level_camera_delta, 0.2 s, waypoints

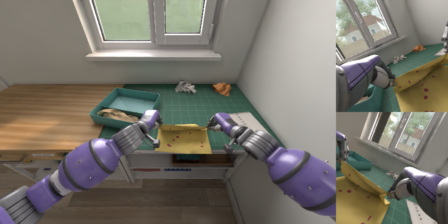R 186 435 383, -27 86 44, -12 -48 87, 0, tips 13 42 125, 19 51 126, 5 47 125, -13 47 122. L -37 434 398, 28 86 42, -14 48 -87, 0, tips 13 -44 124, 22 -49 125, 5 -49 126, -12 -47 122. Base. Head 4 42. Camera 520, 0 67 74, 100 0 0

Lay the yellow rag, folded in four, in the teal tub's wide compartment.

R499506488504498501500t503522492i500486494m500494497r500501500 L499506490505502499500t507467482i496521489m500512494r500499500
